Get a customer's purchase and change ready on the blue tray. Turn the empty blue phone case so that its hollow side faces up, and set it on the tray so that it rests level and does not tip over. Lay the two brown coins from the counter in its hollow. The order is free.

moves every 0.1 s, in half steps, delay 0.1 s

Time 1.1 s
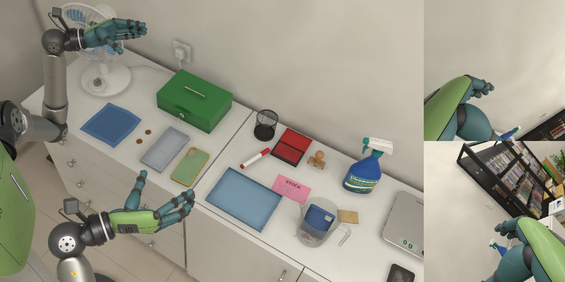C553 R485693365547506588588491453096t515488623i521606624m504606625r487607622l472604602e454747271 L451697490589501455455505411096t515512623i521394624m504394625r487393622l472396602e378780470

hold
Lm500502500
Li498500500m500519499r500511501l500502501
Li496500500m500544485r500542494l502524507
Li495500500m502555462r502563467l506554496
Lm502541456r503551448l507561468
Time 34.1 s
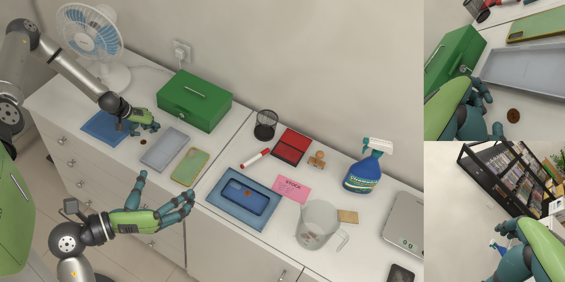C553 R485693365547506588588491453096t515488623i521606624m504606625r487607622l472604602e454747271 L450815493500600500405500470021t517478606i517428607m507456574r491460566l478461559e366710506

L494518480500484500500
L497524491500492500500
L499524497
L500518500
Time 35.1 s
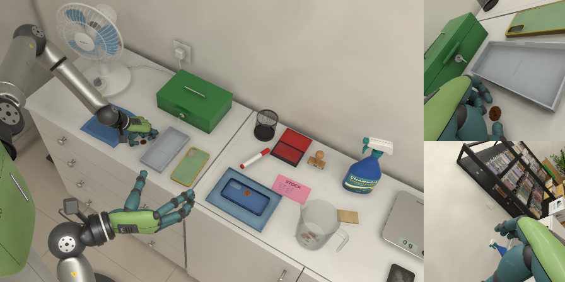C553 R485693365547506588588492453096t515488623i521606624m504606625r487607622l472604602e454747271 L449820488500600500410500457020t517478606i517429607m507456574r491460566l479461559e370715506

Lt500497500i500503500m500500497r500500497
Lm500500497r500500497l500500498
Lt500497500i500502500m500500497l500500498
Lt501497500i500502500m500500497r499500497l500499498
Lt501497500i500503500m500500497l500499498
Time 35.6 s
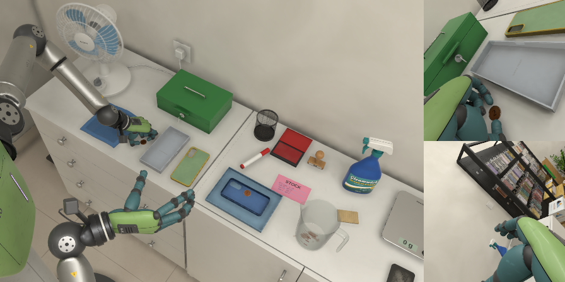C553 R485693365547506588588492453096t515488623i521606624m504606625r487607622l472604602e454747271 L449820488500600500410500457014t516474606i517433606m507456568r491460561l479461555e370715506

Lt501497500i500503500m500500497r500499498
L498502499t501497500i501503500m500500497r500499498l500499498
Lt500497500i500503500m500499498r500499498
Li500503500m500499498r500499498
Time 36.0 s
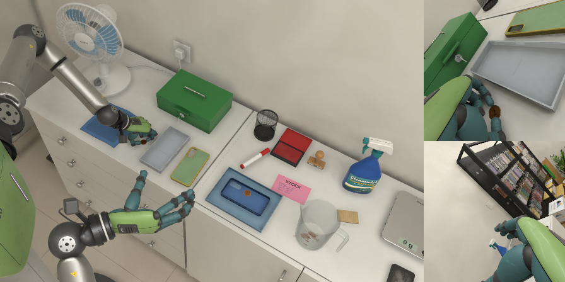C553 R485693365547506588588492453096t515488623i521606624m504606625r487607622l472604602e454747271 L449820488500600500410500457010t517471606i518436606m507456564r490459558l478459552e370715506

L500502500t500497499l500499499
Lt501496499i501504499r500499499
Lr499499499
Lr499499499
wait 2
L500500500
L500496500
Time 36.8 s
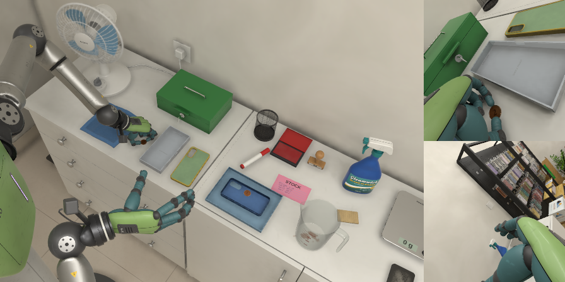C553 R485693365547506588588491453096t515488623i521606624m504606625r487607622l472604602e454747271 L449820488500600500410500457010t517471606i518436607m507455563r490458556l478458551e370715506

L501490498
L505482496t500497499i500503499r500499500
L519470489500506500500t500498499i500502500m500500502r500500502l501501501
L537462476500510500500m500501503r500501503l501501502
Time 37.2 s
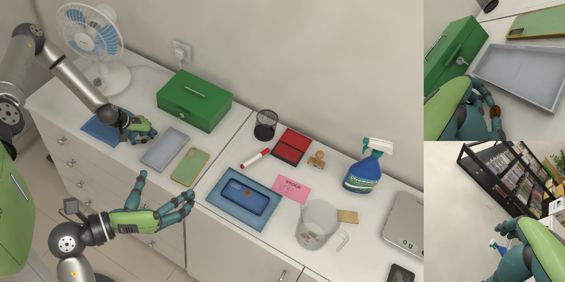C553 R485693365547506588588491453096t515488623i521606624m504606625r487607622l472604602e454747271 L450817487500600500409500458010t518471606i518436607m507455563r490457556l478458551e369714506

L558462462500514500500m500501504r500501503l501501503
L576466449500518500500i500503499
L586470444500520500500
L589476441500520500500e564538494
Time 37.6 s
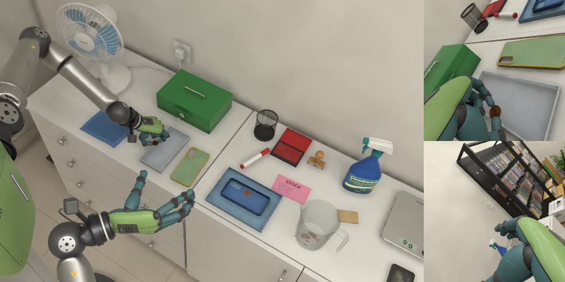C553 R485693365548506588588492453096t515488623i521606624m504606625r487607622l472604602e454747271 L464809478500600500405500469010t518470606i518436608m507456567r490458559l479459554e373717506

L590480442500520500500
L593482441501520498500
L590488442500520500500
L590488439500520500500
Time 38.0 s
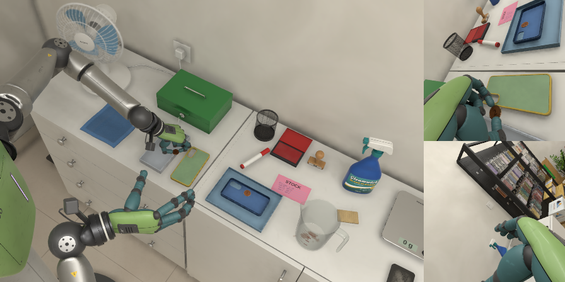C553 R485693365548506588588492453096t515488623i521606624m504606625r487607622l472604602e454747271 L484805465500600500401500484010t518470606i518436608m507456567r490458560l479459554e388725503

L593490439500520500500
L591492440501520498500e583522464
L590494442501520498500e584516459
L590496442500518500500e583516454
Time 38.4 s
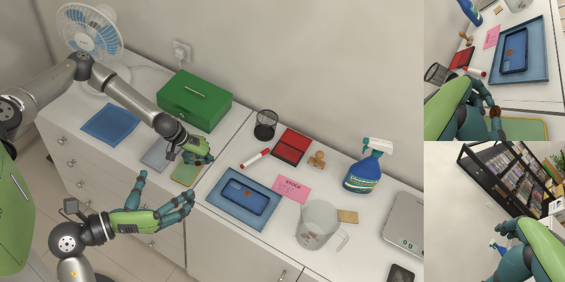C553 R485693365548506588588492453096t515488623i521606624m504606625r487607622l472604602e454747271 L504803452500600500400500499010t518470606i518436608m507456567r490458560l479459554e406732496

L591500440498518499500e581516445
L593504439499520497500e581514438
L590512442501520498500i501504498
L588518442500520500500t500497499m500500499r500500499l500500499
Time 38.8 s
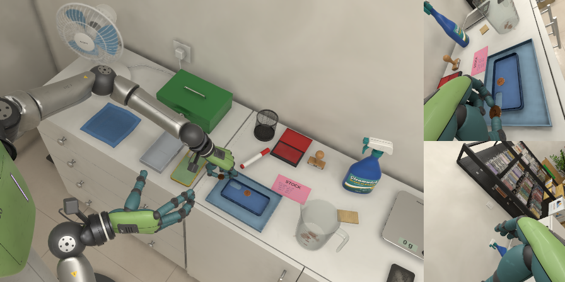C553 R485693365548506588588492453096t515488623i521606624m504606625r487607622l472604602e454747271 L524803438500600500401500514010t518470606i518436608m507456567r490458560l479459554e425735484

L579530449500518500500i501505498m500499498
L566538457501516498500t500496498r500499498l500499498
L546538470501512498500m500499498r500499498
L524528485498508499500m500500498r500499498l500499498
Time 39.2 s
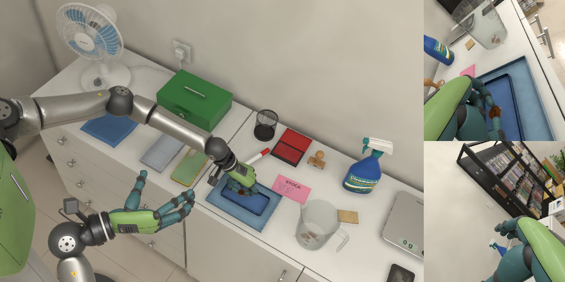C553 R485693365548506588588492453096t515488623i521606624m504606625r487607622l472604602e454747271 L540810428499600500404499527010t518471607i518436608m507455565r490458558l478459553e440739466

L510516495i501505497m500500498r500499498
L503506499501500498500t499498499i500504498m500500499r500500499
Lt499499499i500503498m500500501r500501501l501501501
Lm500501503r500501503l501501502
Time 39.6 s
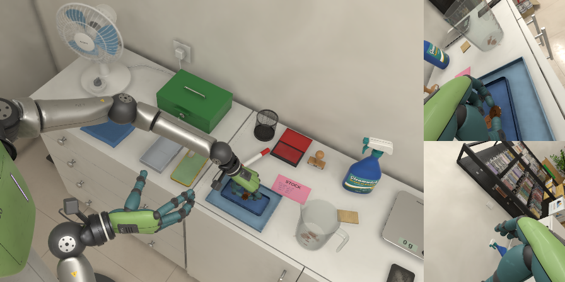C553 R485693365547506588588492453096t515488623i521606624m504606625r487607622l472604602e454747271 L543813426500600500404500529010t517471607i518436607m507455563r490457556l478458551e443742461

Lm500501503l501501503
L497508501m500500503r500500502
L494516501
L493524500
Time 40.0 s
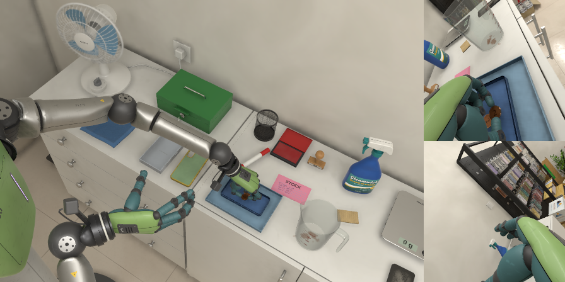C553 R485693365547506588588492453096t515488623i521606624m504606625r487607622l472604602e454747271 L542814427500600500404500529010t517471607i518436607m507456567r490458560l479459554e442742461

L494526498
L497520498500498500500
L500512500i500502499
Lt500499500i500501500
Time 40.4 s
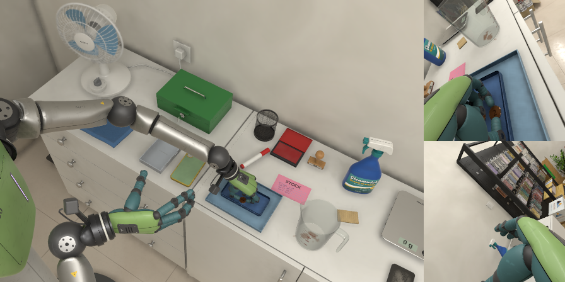C553 R485693365547506588588492453096t515488623i521606624m504606625r487607622l472604602e454747271 L541818426500600500404500528010t517471606i518436607m507456568r490458560l479459554e442744460

L499502502t500501500i500499500
Lt500502500
L500500500t500503500i500498500
L500500500t500503501i500497500
Lt499505501i499494501m500500501r500500501l500500501
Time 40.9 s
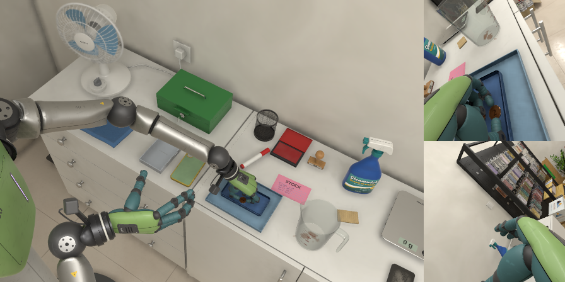C553 R485693365547506588588491453096t515488623i521606624m504606625r487607622l472604602e454747271 L541819426500600500404500528012t517472606i518435607m507456568r490458560l479459554e442744460

Lt500504501m500501504r500501503l500501502
Lt500504500m500501505r500501504l501502503
L500500500t500503499i499497500r500502503l501502503
L500494500t500503499m500500503r500501503
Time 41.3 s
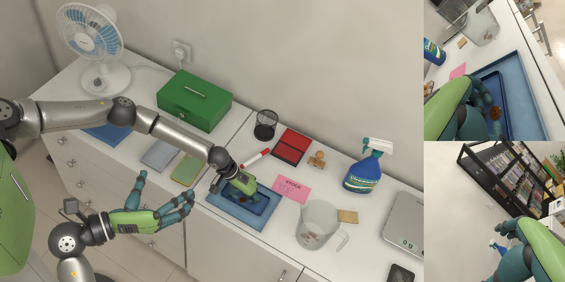C553 R485693365547506588588491453096t515488623i521606624m504606625r487607622l472604602e454747271 L541818426500600500404500528019t517477607i517430607m507457571r490459562l479461556e442744460

L500486500i499495501r500500502l500500502
L498470499500500493500t499507501i499492501r500500502e495482523
L496458499500500486500t498511509i498488509
L492450502501500477500t499514515i499488515
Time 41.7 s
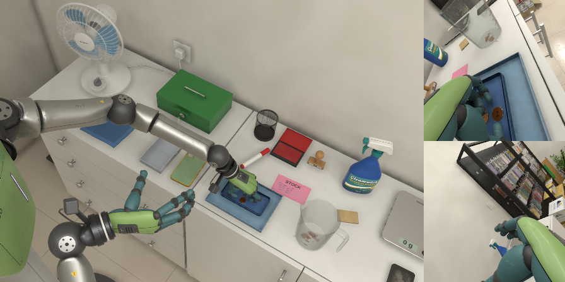C553 R485693365547506588588492453096t515488623i521606624m504606625r487607622l472604602e454747271 L541815426502600500404502529025t516481606i516425608m507457574r490460565l479461559e441743462

L486450500502500471500t500511515i500493513
L482450498501500465500t500506508
L481450497500502464500i500498502
L477452499501502462500
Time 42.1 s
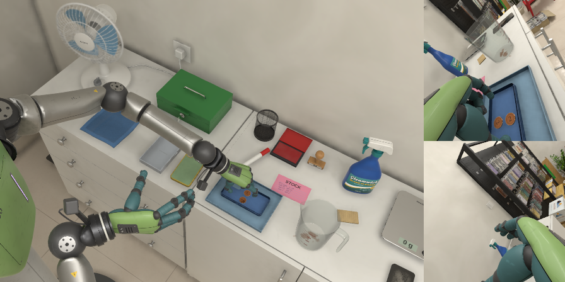C553 R485693365547506588588491453096t515488623i521606624m504606625r487607622l472604602e454747271 L539804426524597502407522529046t516496623i515413623m507457574r490460566l479461559e433742473

L472454499501500462500
L471454498501500462500
L471456498502500463500
L469460499502500463500
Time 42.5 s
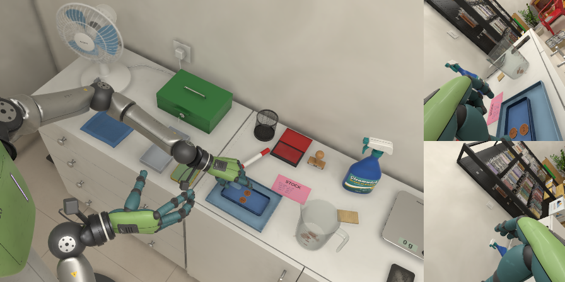C553 R485693365547506588588491453096t515488623i521606624m504606625r487607622l472604602e454747271 L534793426550587502417547529047t515495623i515411624m507457574r490460566l479461559e420750480

L471466500502498468500
L478476500501498477500
L488486500500500486500
L494496501500500493500
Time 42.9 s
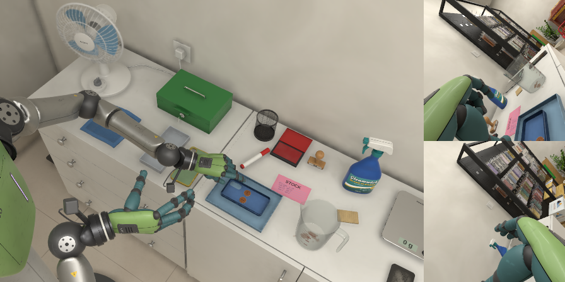C553 R485693365547506588588491453096t515488623i521606624m504606625r487607622l472604602e454747271 L529784426568573503429564530047t515495623i515411624m507457574r490460566l479461559e409760480

hold
hold
hold
L500500500
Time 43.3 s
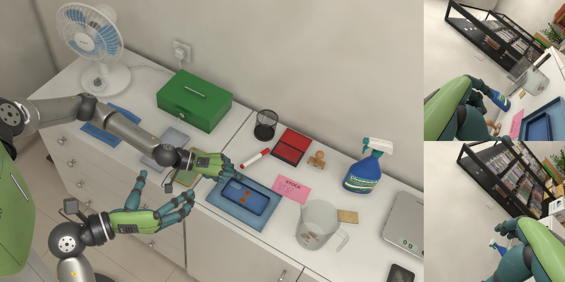C553 R485693365547506588588492453096t515488623i521606624m504606625r487607622l472604602e454747271 L528784426570571503432567530047t515495623i515411624m507457574r490460566l479461559e407762480

hold
hold
hold
hold
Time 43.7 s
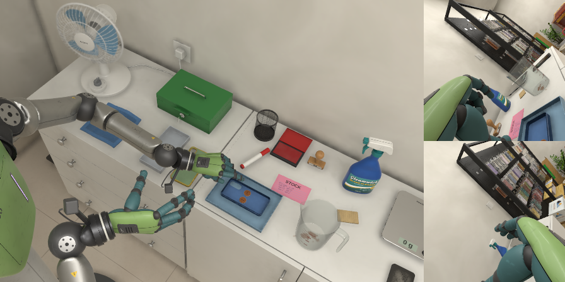C553 R485693365547506588588492453096t515488623i521606624m504606625r487607622l472604602e454747271 L528784426570571503432567530047t515495623i515411624m507457574r490460566l479461559e407762480

hold
hold
hold
hold
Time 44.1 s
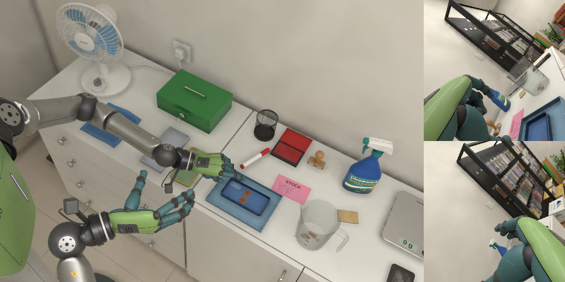C553 R485693365547506588588491453096t515488623i521606624m504606625r487607622l472604602e454747271 L528784426570571503432567530047t515495623i515411624m507457574r490460566l479461559e407762480

done
